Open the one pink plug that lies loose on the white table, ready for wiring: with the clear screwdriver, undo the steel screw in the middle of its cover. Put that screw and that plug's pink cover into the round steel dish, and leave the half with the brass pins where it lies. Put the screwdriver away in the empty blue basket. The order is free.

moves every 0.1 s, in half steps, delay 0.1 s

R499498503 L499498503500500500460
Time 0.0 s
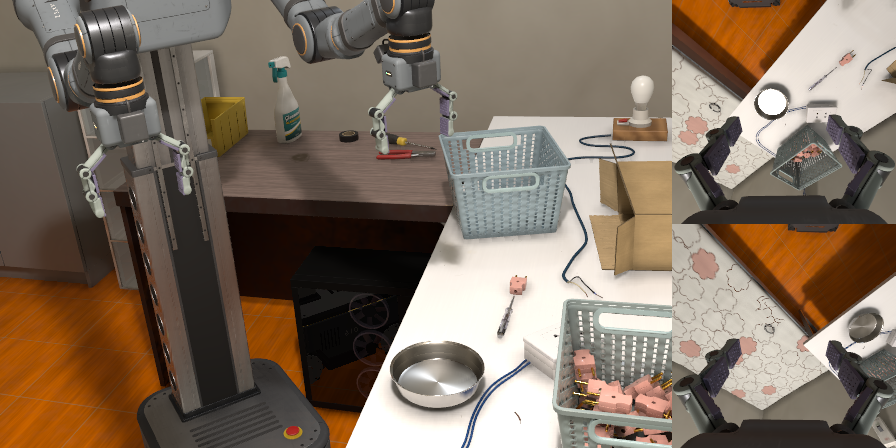C525 R420605504500600500589500546106e385576573 L517610554500600500589500546106e481578623

L512510501497474499460
L532526499494432496460
L550542500489398496460
L559548500488382497460
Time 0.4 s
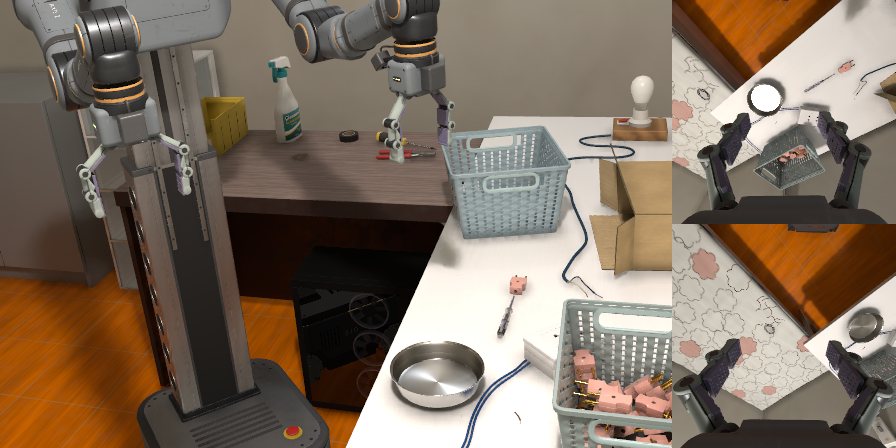C525 R420605504500600500589500546106e385576573 L520613554501600498575500567081e482578624

L560548502486378498466
L561546504485378500500
L560546506483380501500
L560544511481380502500
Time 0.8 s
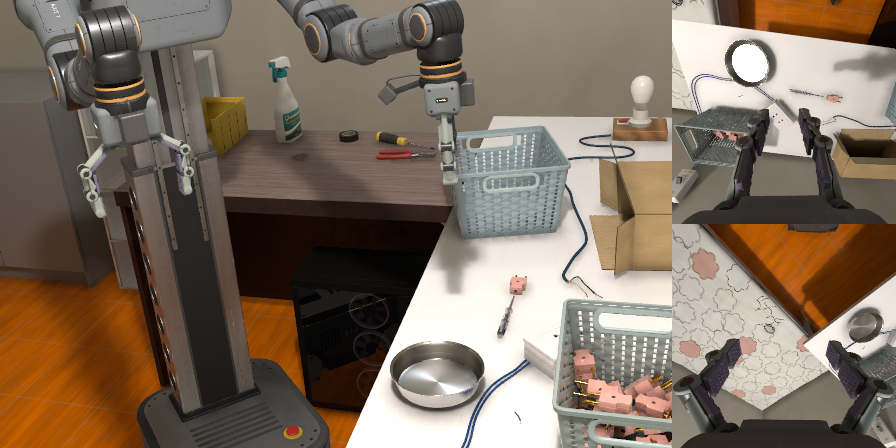C525 R421605504500600500589500546106e385576573 L531622553505600493508507599040e486579627

R497498503 L560544513479380503500
L561542514480378504500
L560542517478380505500
L559540520476382506500
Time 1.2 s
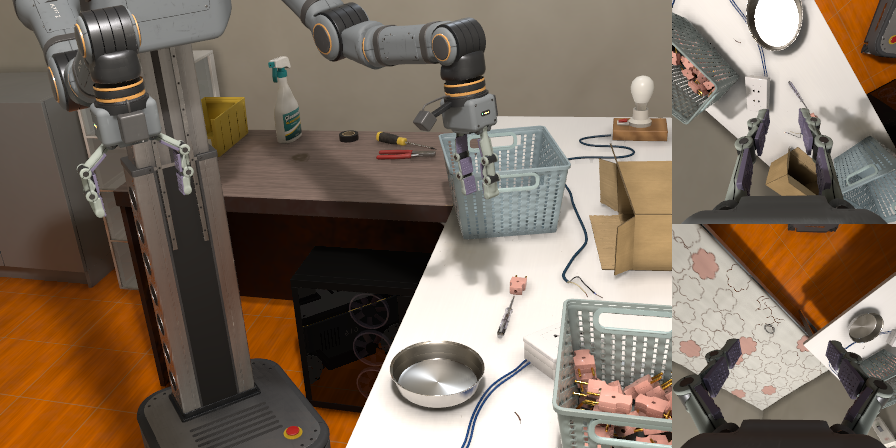C525 R420605504500600500589500546106e385576573 L543631555510599488437516576040e490579630

L545530517480408504500
L525514513488448503500
hold
L497498503497496499500
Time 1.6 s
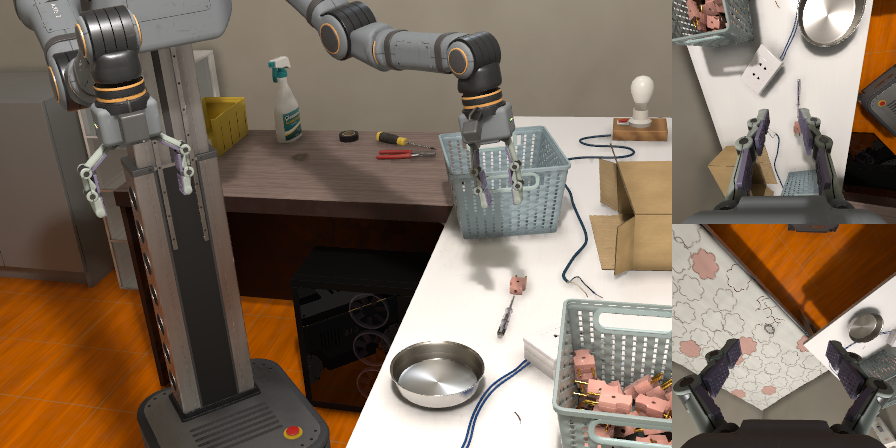C525 R421605504500600500589500546106e385576573 L551636557515598484408519534040e493579632

hold
hold
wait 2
L497496503
L496494506
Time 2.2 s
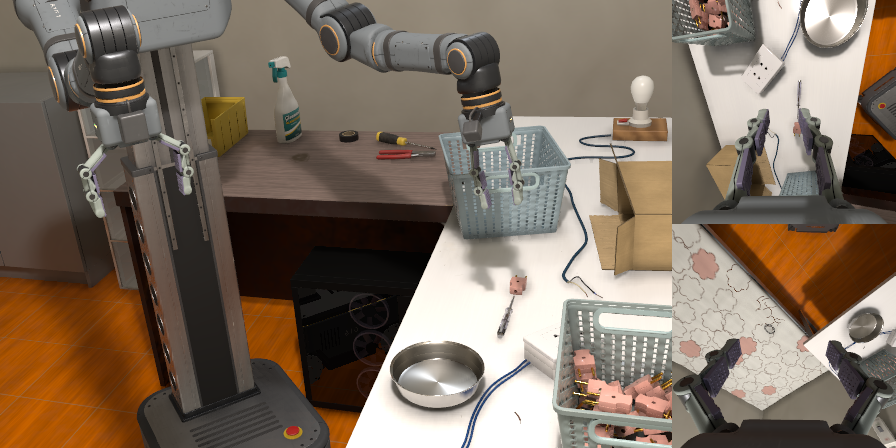C525 R420605504500600500589500546106e385576573 L550636557515597483408520533040e493580633

L494492507
hold
hold
L497498503
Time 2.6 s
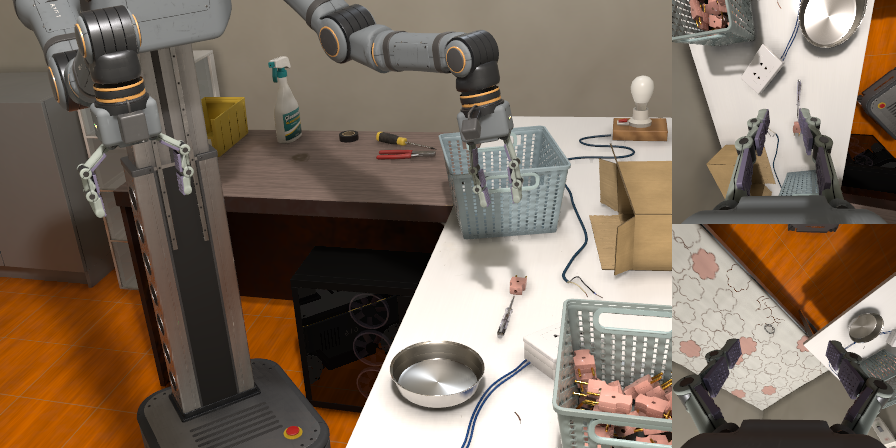C525 R420605504500600500589500546106e385576573 L550636558515597483408520533040e493581634

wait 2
R497502503 L497502503
R497510503e501508497 L497510503e501502493
R497524503e501520497 L497522503e501516493
R499538503e503532497 L496536502e501530493
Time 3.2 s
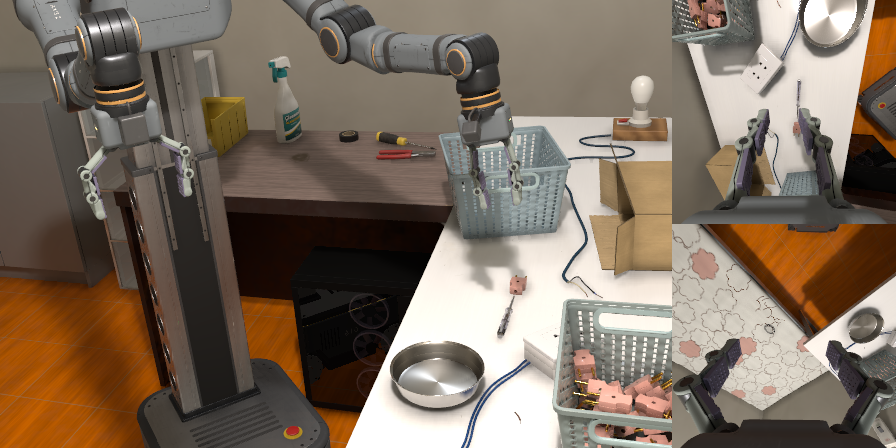C525 R420607505500600500589500546106e385578573 L550638558515597483408520533040e493583633

R498548501e501540497 L496546502e501536493
R498554501e501544497 L496554502e501538493
R496554502e499546498 L497552503e501538493
R497546503e501542497 L497546503e501538493
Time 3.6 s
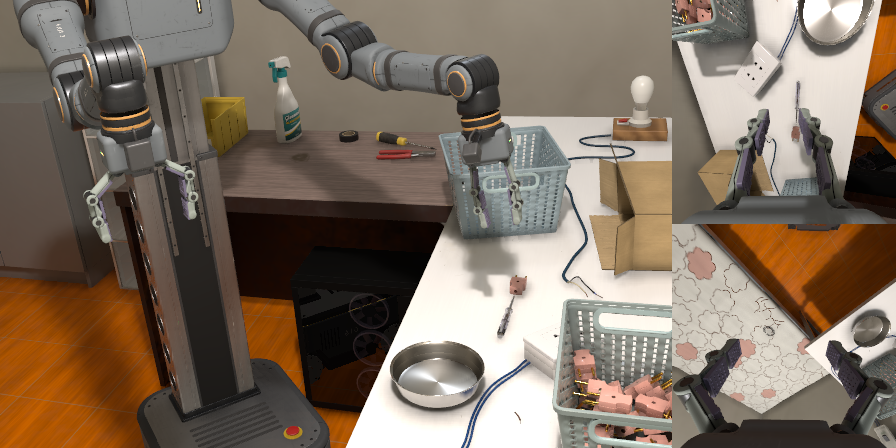C525 R420616504500600500589500546106e385585573 L550646558515597483408520533040e492589633

R497542503e501542497 L497542503e501538493
R497544503e503542497 L497544503e501540493
R499548503e501544497 L497546503e501540493
R499546503e503542497 L497544503e502540495
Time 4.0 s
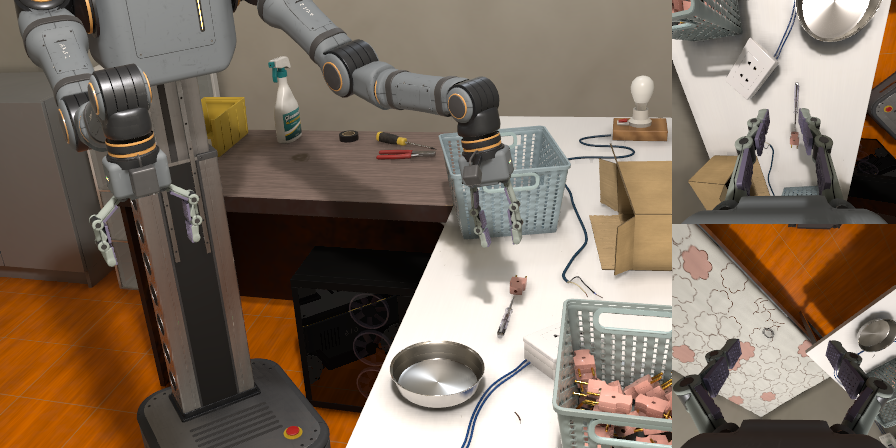C525 R420625504500600500589500546106e385594573 L550655558515597483408520533040e492597633

R499546503e501542497 L497544503e502540495
R497544503e501540497 L497542503e502540495
R497546503e501542497 L497544503e501538493
R496542502e501540497 L497542503e501538493
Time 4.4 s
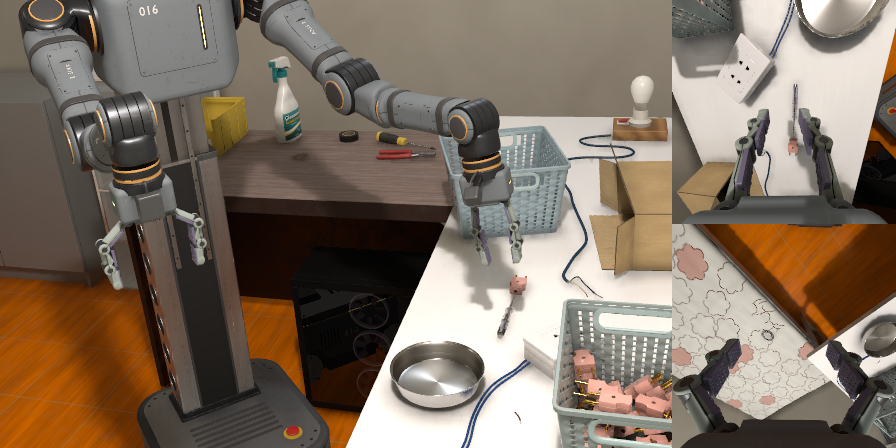C525 R420633504500600500589500546106e385602573 L550664558515597483408520533040e492606633

R498544501e501540497 L497544503e501538493
R498542501e503540497 L497544503e501538493
R499544503e503540497 L497542503e501540493
R499544503e501542497 L497542503e502540495
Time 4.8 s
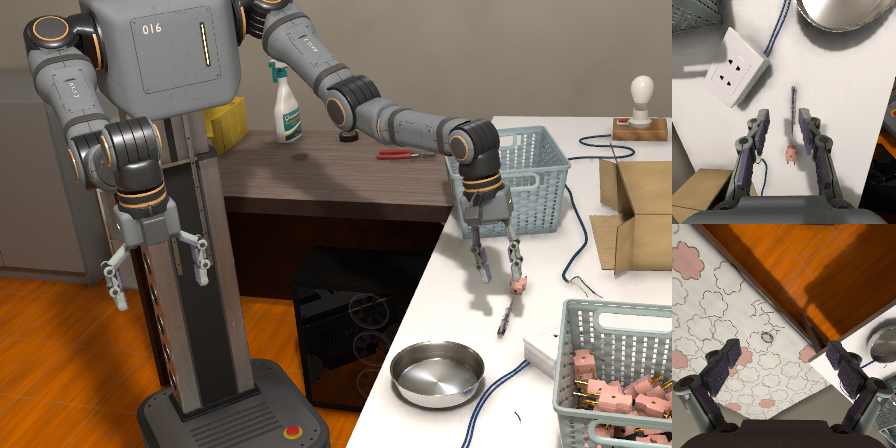C525 R420642504500600500589500546106e385611573 L550673558515597483408520533040e492615633

R497544503e501542497 L497542503e501540493
R497544503e501542497 L497544503e501538493
R496542502e501540497 L497542503e501538493
R498536501e502538495 L497536503e502538495
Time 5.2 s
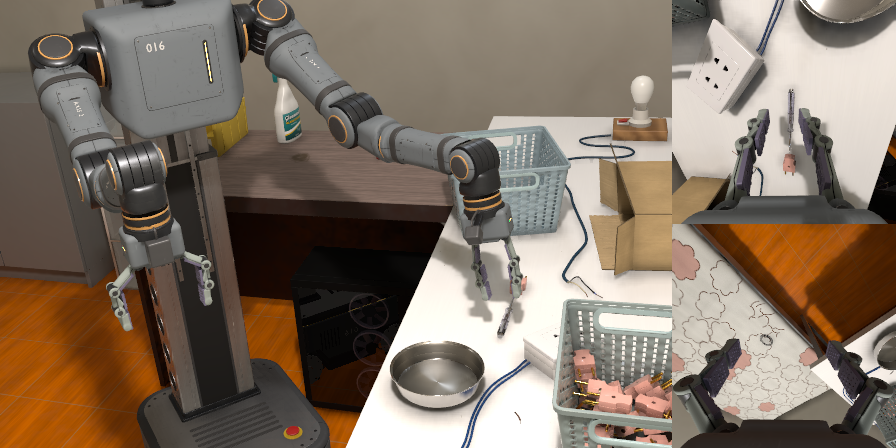C525 R420651504500600500589500546106e385621573 L550682558515597483408520533040e493625633

R498526501e502530495 L497524503e502534495
Le504518494
hold
hold
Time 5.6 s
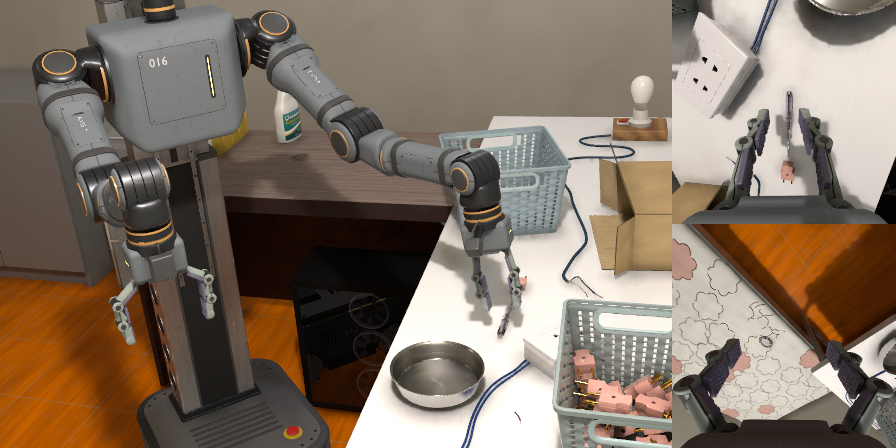C525 R420655504500600500589500546106e385626572 L550685558515597483408520533040e493631633

hold
hold
L496514502500502500488
L495526502
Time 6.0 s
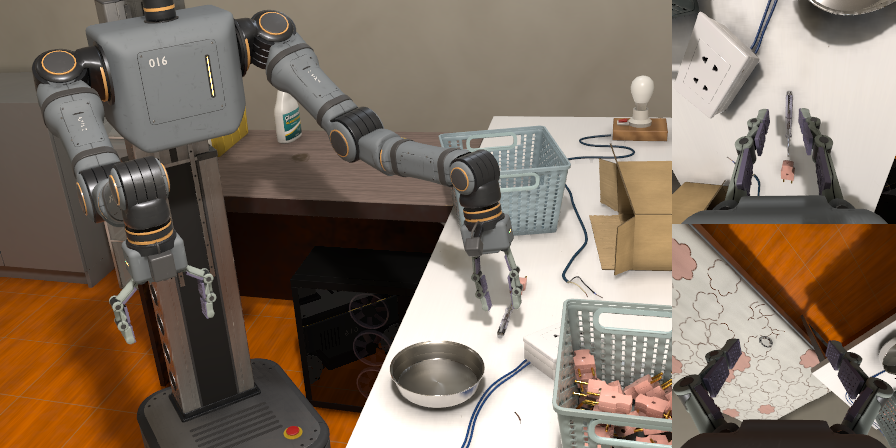C525 R420655504500600500589500546106e385626573 L550686558515597483408520533040e493631633

L494534505502504499500
L495534504
L497536503
L498534501
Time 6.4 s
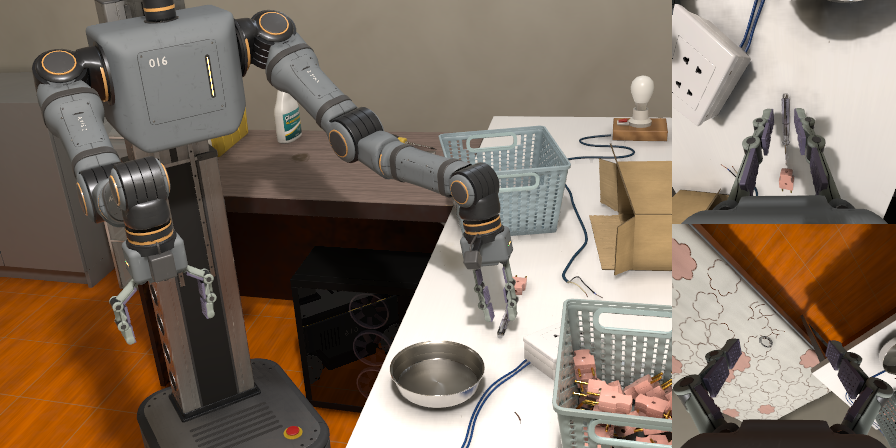C525 R420655504500600500589500546106e385626573 L550693558515598484409520535028e492630633

L500526500
L500514500
hold
L496502502
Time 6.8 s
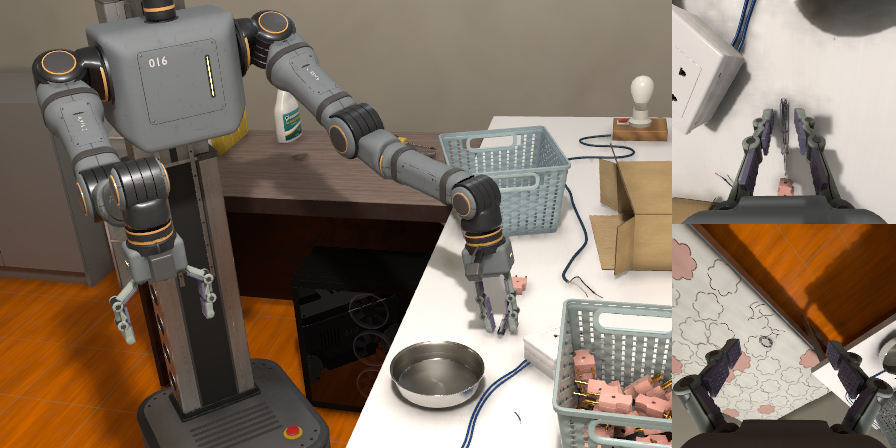C525 R420655504500600500589500546106e385626573 L550697558515598484409520535028e493628631

hold
L496502502499502498491
hold
hold
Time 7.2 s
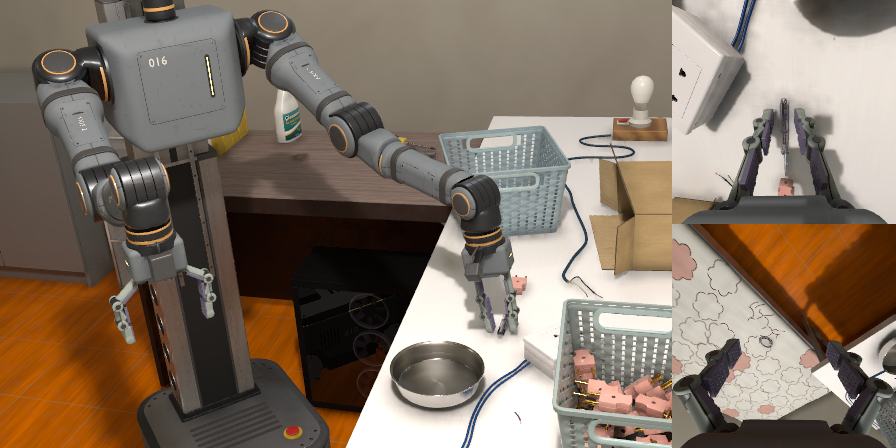C525 R420655504500600500589500546106e385626572 L550696558515598484409520536028e493627631

hold
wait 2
L499502503
hold
hold
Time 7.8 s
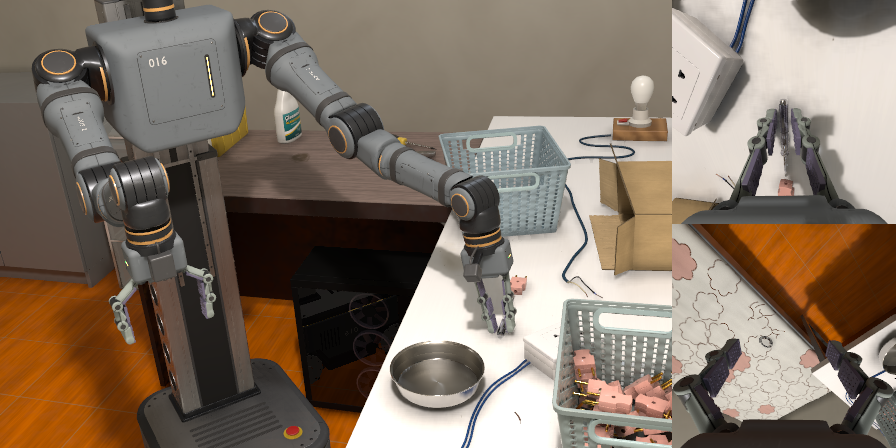C525 R420655504500600500589500546106e385626572 L550697557515598484409520536019e492628631

hold
hold
L499502503498500501490
hold
hold
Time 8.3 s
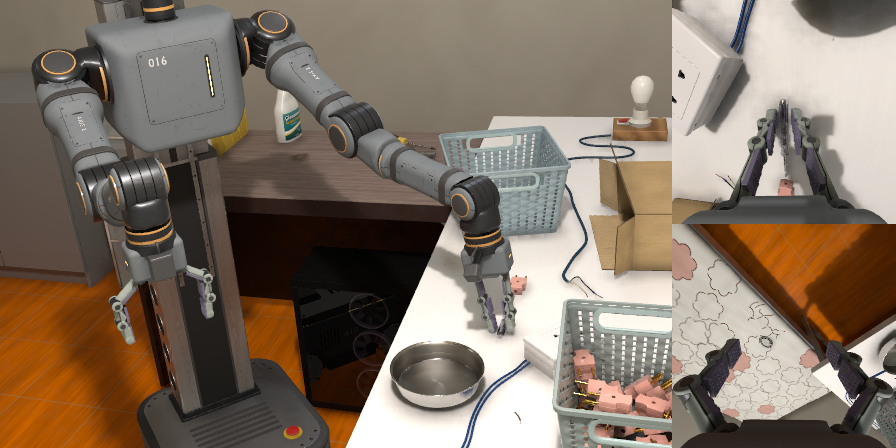C525 R420655504500600500589500546106e385626572 L550697557515598484409520536019e492628631

hold
hold
hold
L498500505499500498497
L498500505500500500497
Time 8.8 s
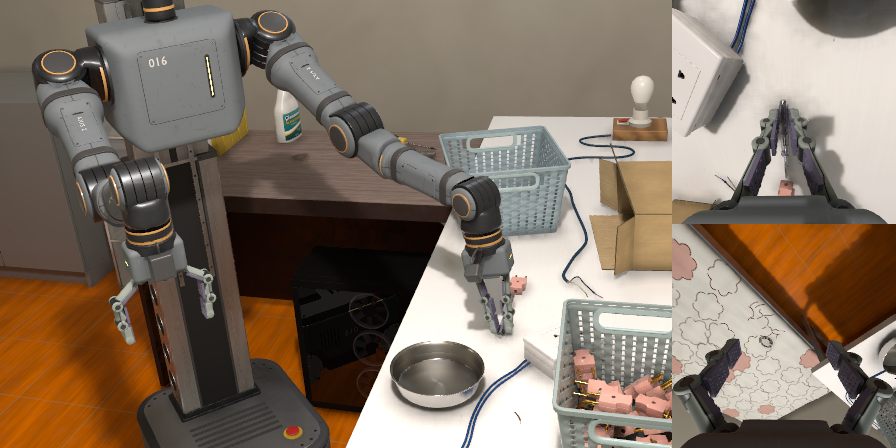C525 R420655504500600500589500546106e385626572 L550697557515598483409520536012e493628631

L498500505500500500497
L498500505500500500497
hold
hold
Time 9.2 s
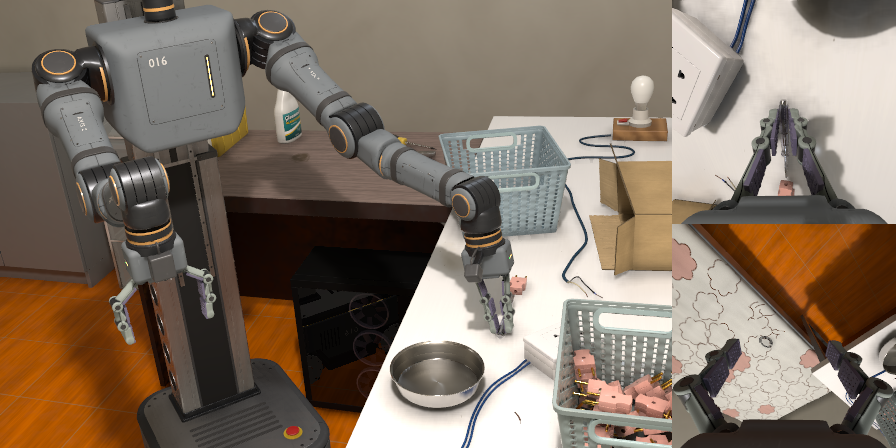C525 R420655504500600500589500546106e385626573 L550697557515597483409520536012e492628631

L503466507503504497500
L511436515507514490500
L532436538521542473500
L550464568538572457500
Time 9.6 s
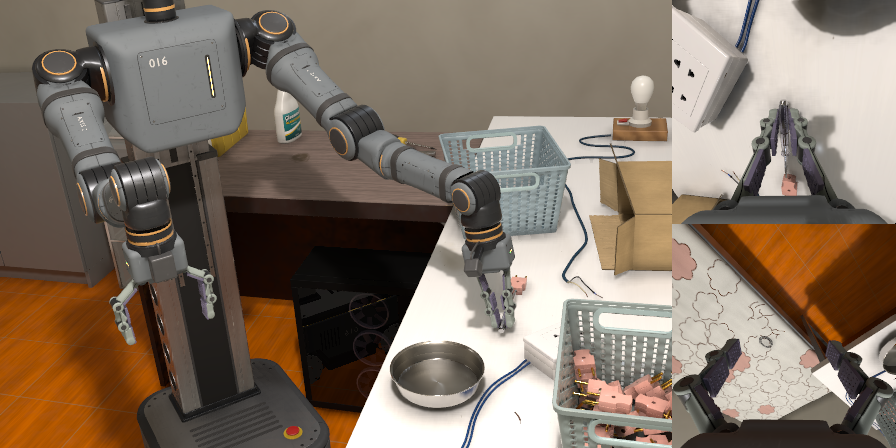C525 R421655504500600500589500546106e385626573 L551692558517597484410522539012e492630632

R497498503 L562488586553592448500
L565494592564596447500
L562490590573594452500
L558482590581592455500
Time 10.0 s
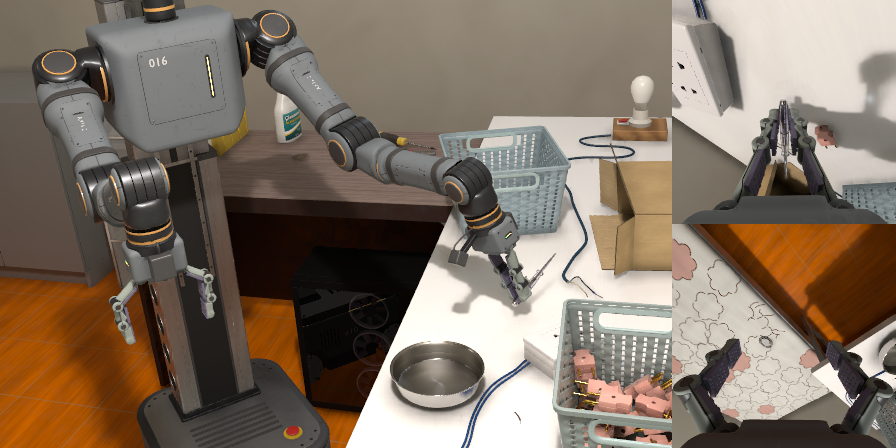C525 R420655504500600500589500546106e385626573 L561688571540592497449524582012e491638639

L551474589589588458500
L544470590594582460500
L536466587600574464500
L531464585605568466500
